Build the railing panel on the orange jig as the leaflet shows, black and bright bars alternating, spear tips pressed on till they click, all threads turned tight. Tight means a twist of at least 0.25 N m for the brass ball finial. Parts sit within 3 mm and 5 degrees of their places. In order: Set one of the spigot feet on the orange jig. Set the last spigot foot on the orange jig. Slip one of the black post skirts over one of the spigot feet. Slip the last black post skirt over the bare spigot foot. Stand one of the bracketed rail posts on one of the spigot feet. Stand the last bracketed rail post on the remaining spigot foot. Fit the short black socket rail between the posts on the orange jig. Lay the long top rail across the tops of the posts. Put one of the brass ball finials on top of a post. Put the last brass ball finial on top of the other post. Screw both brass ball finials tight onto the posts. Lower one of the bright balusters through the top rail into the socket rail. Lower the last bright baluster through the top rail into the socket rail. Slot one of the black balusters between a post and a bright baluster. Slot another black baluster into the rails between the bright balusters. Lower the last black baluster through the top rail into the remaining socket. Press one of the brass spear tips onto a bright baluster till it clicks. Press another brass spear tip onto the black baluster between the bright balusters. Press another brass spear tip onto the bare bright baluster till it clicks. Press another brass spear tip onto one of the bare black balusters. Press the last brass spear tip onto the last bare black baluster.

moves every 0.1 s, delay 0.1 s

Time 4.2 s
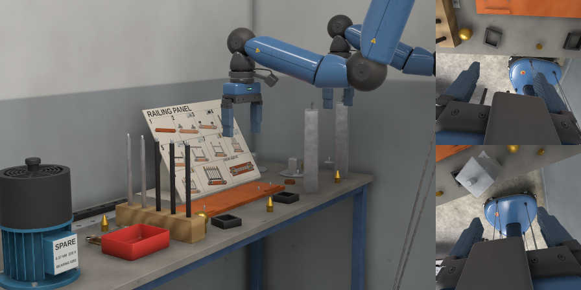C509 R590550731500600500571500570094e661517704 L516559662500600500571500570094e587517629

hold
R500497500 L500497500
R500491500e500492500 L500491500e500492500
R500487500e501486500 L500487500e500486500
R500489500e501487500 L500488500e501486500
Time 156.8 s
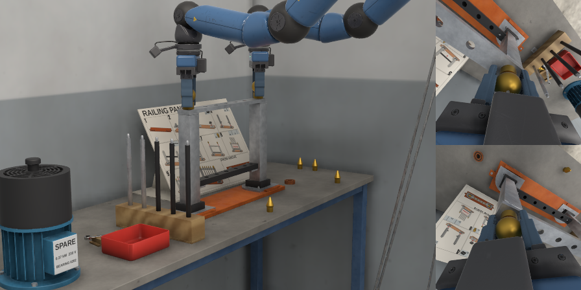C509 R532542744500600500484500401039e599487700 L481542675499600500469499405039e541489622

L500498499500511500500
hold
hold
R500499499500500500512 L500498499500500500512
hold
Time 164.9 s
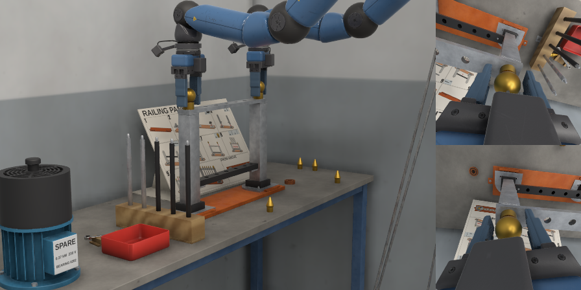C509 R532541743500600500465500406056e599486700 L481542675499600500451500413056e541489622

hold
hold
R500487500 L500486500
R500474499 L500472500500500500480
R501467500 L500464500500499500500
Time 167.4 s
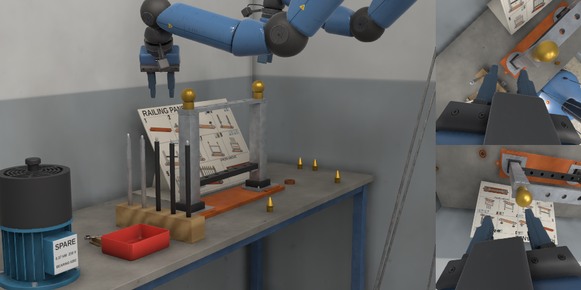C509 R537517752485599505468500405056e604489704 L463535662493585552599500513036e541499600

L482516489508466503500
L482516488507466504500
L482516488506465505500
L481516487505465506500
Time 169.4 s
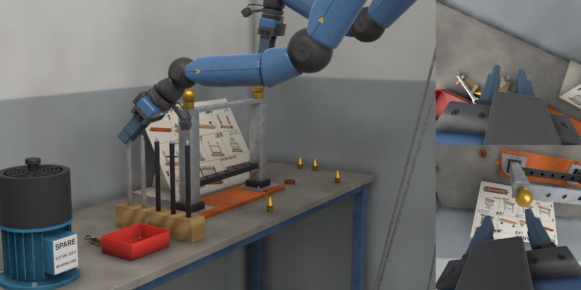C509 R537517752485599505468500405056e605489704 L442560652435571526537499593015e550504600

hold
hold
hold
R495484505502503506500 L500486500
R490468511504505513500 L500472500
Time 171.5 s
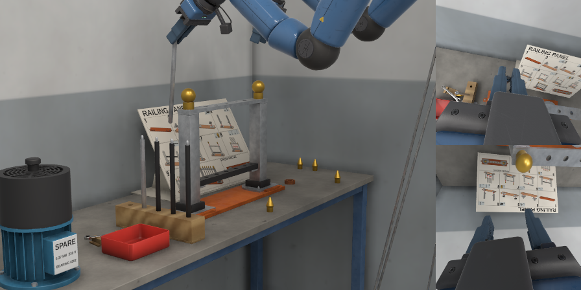C509 R532501757465593515460500408056e605489705 L474496687440565547561500579011e556502614

L537472529500510500500
L539477527499511498500
L537486521496512496500
L531496514494511495500
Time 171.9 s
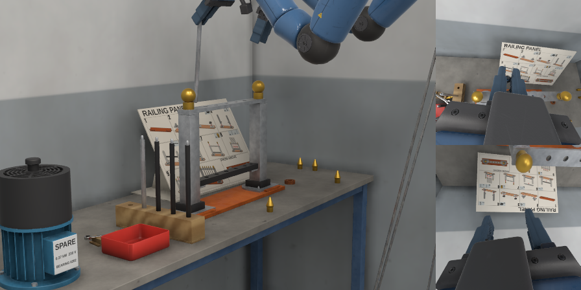C509 R532501757465593515460500408056e605489705 L489485698448566554572499570011e557500620

L518500507496507497500
hold
hold
L500499499
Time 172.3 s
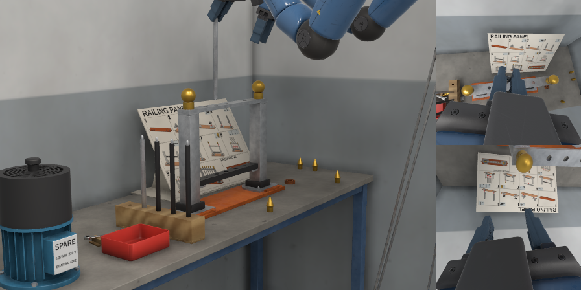C509 R532501757465592515460500408056e605489705 L498485702457571555579500561011e558498623

L501500499
L502504500
L502508500
L501509500
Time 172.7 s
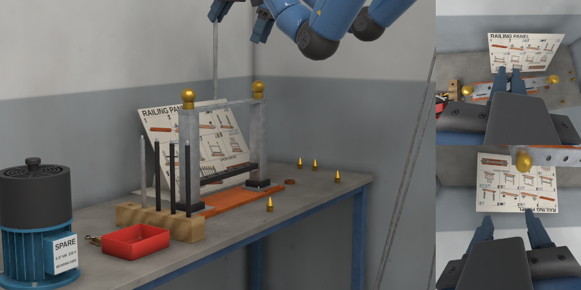C509 R532501757465593515460500408056e605489705 L498486702457571555579500562011e558499622

L501509500
L501509499
L500508499
L500504499
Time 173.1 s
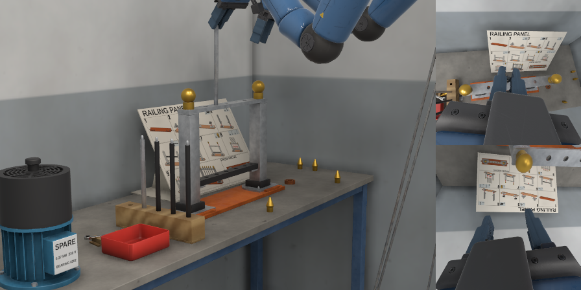C509 R532501757465593515460500408056e605489705 L498491702457571555579500562011e560501620

hold
hold
hold
L500514500
L500530500500500499500
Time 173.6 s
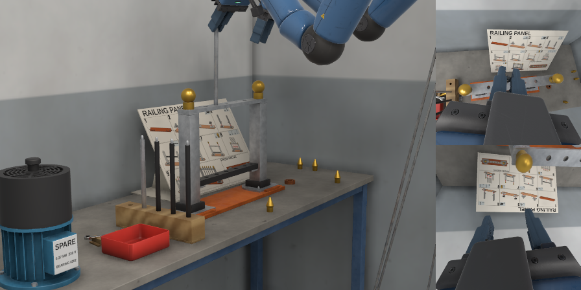C509 R532501757465592515460500408056e605489705 L498492702457571555579500562011e561502619

L500541499
L500546499
L500549499
L500549499500500499500
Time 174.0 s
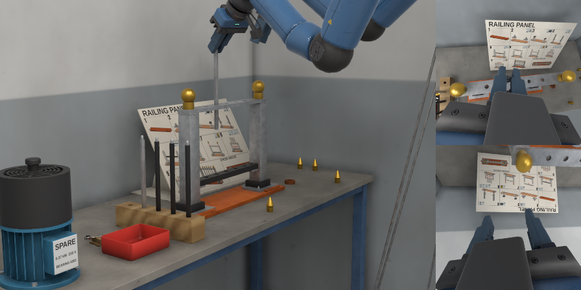C509 R532501757465593515460500408056e605489705 L498511702457572555579499562011e566507612

L500547499
L500542499
L501533499
L501524499
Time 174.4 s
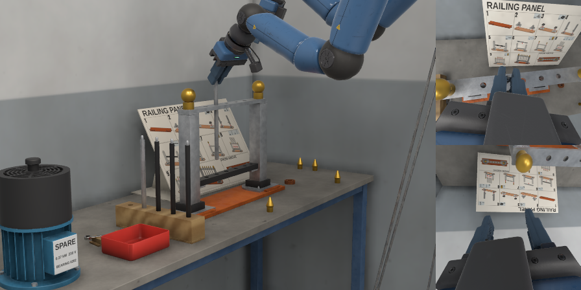C509 R532501757465592515460500408056e605489705 L498532702458572555579499562011e569509607

L501516500500501500500
L501512499
L500510499
L500509499
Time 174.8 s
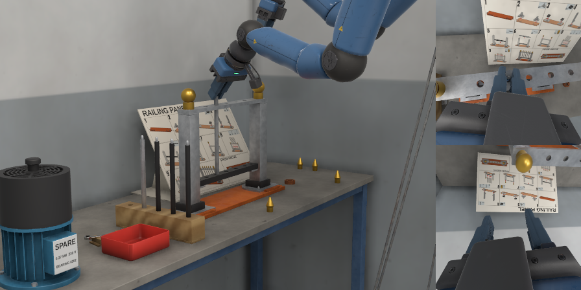C509 R532501757465592515460500408056e605489705 L498539702458572556579499561011e570510606

hold
L501501499
hold
hold
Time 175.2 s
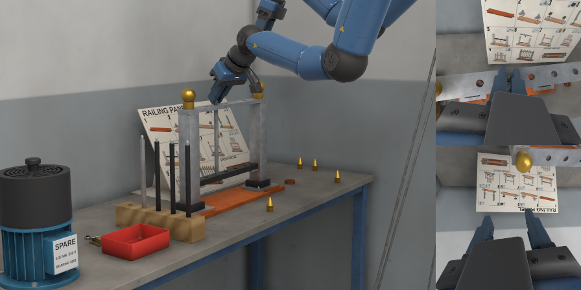C509 R532501757465592515460500408056e605489705 L498541701458572556579499561011e570510606

L500501500500500500517
hold
hold
hold
hold
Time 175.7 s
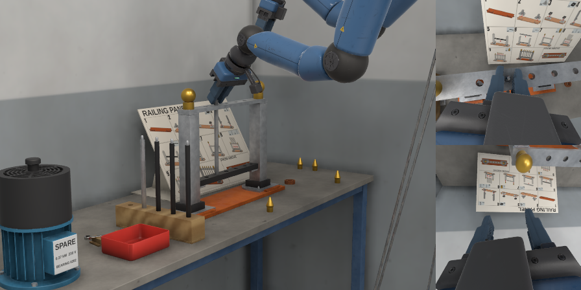C509 R532501757465592515460500408056e605489705 L498541701458572556579499561028e570510605

hold
hold
hold
L500486500500500500508
L500473499
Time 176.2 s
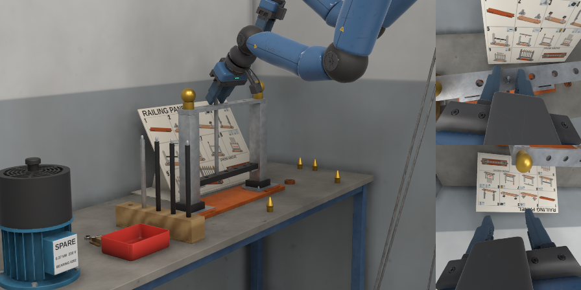C509 R532501757465592515460500408056e605489705 L498539701458572556579499561028e570510606

L501472492500498500500
L501479481500497500500
L501493466500495500500
L501506454500493500500
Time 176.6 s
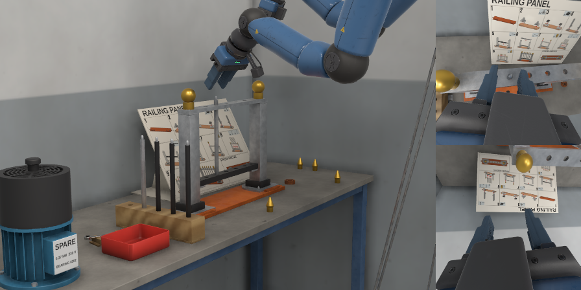C509 R532501757465593515460500408056e605489705 L498530693456572554576499565036e572512602

L500513448500491500500
L496514447500489501500
L490514450500487501500
L483515454500486501500
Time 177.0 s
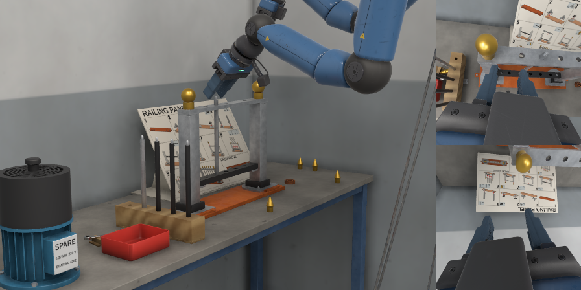C509 R532501757465592515460500408056e605489705 L495536670447571546565499576036e581515588

L471515461500486501500
L461515468500487500500
L455514472500489500500
L453514474499491500500
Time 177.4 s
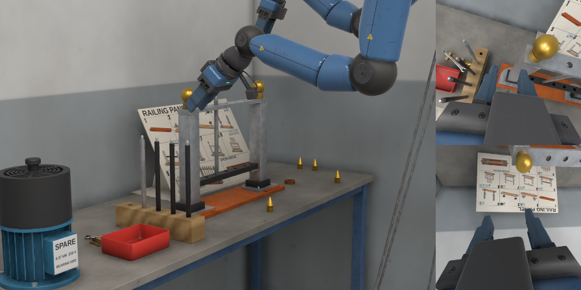C509 R532501757465592515460500408056e605489705 L479543655439571535549499587036e579515587

L453514475499492500500
L454513476500492501500
L462510480500494501500
L472506486500496500500
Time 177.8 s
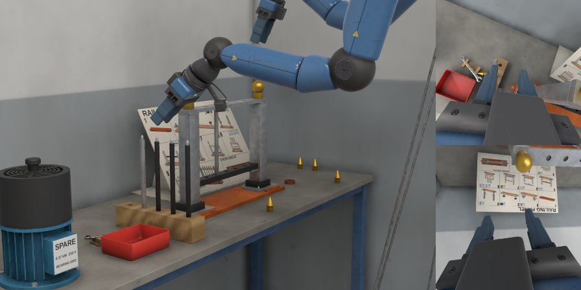C509 R532501757465592515460500408056e605489705 L460549645435571528539499592036e568513591

L485503493
L496501498499499500500
hold
hold
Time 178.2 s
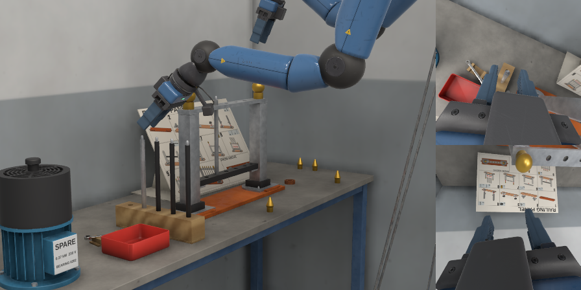C509 R532501757465592515460500408056e605489705 L456550643435571526537500593036e565512591

L496508502
L492516504
L491518504
L493516503500500500464
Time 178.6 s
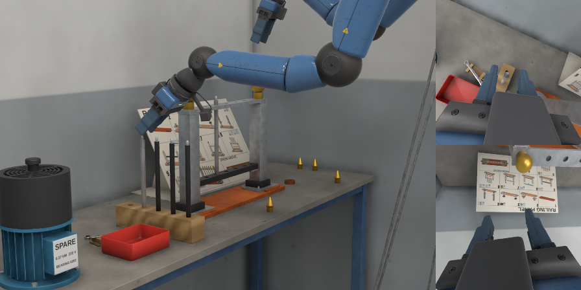C509 R532501757465592515460500408056e605489705 L453555645435571526537500593036e563511593

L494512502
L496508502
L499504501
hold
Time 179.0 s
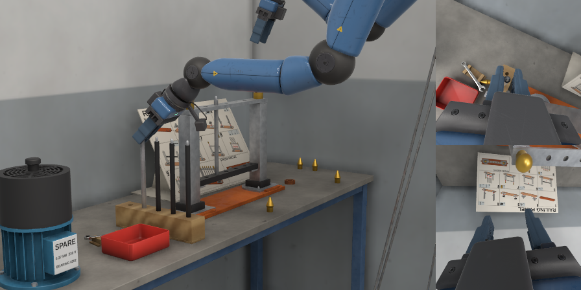C509 R532501757465592515460500408056e605489705 L451559645435571526537500593011e561510594

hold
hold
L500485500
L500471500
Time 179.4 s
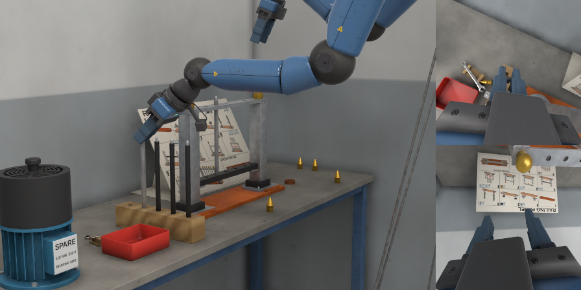C509 R532501757465593515460500408056e605489705 L451557645435571526537500593011e561510594

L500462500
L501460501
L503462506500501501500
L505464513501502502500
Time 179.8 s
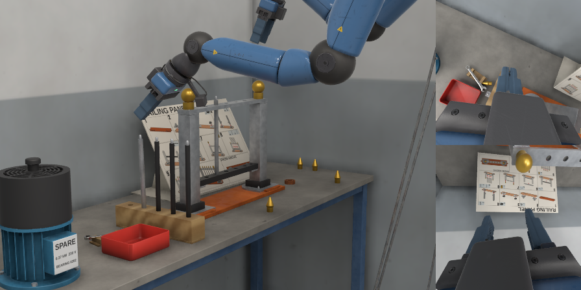C509 R532501757465592515460500408056e605489705 L452540647434571527538500593000e561510594

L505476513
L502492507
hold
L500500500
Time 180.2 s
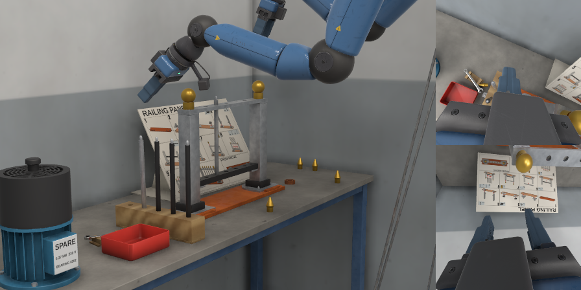C509 R532501757465593515460500408056e605489705 L453535650434570528539500592000e560510595

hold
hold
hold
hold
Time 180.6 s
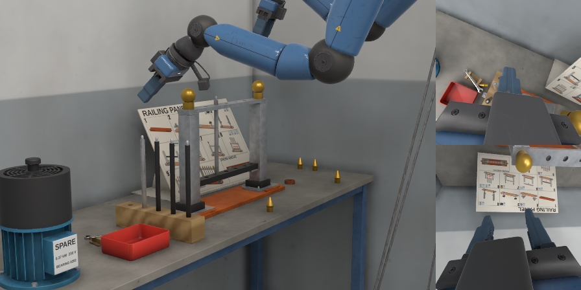C509 R532501757465592515460500408056e605489705 L453534650434570528539500592000e560510595

L504490498500499500536
L508480496499499499500
L509477496499499499500
L508480497
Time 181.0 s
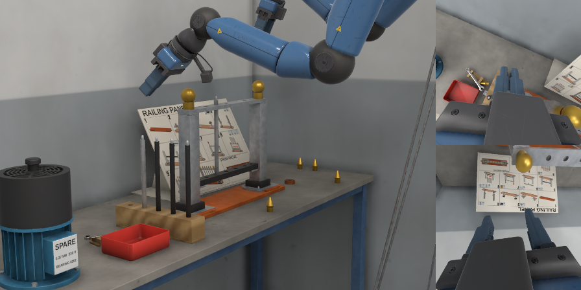C509 R532501757465593515460500408056e605489705 L456528649434570527537500593020e561510595

L505488499
hold
L500500500
hold
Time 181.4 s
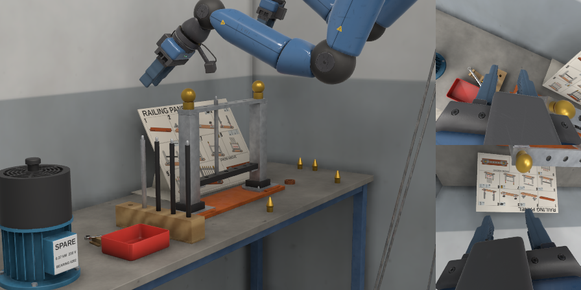C509 R532501757465592515460500408056e605489705 L457525649434570526537500593036e561510596

hold
hold
L500514497
L499529494
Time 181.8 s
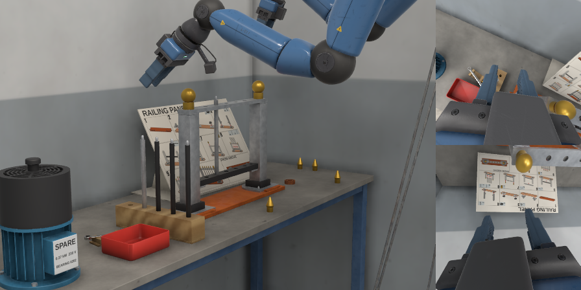C509 R532501757465592515460500408056e605489705 L457527648434570526537500593036e562510595

L498540491
L498545490
L499540491
L500530493
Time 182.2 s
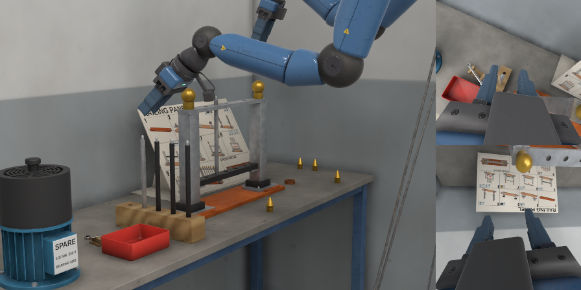C509 R532501757465592515460500408056e605489705 L456546644434570526537500593036e565512592

L500515496
L500504499
hold
hold
hold
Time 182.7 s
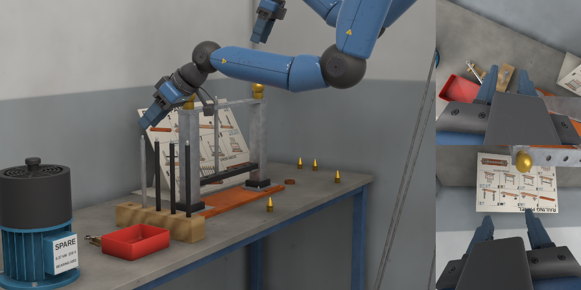C509 R532501757465592515460500408056e605489705 L456550643434570526537500593036e566512591

hold
L496508501
L492517503
L491518503500500499500
L493516503500500499464
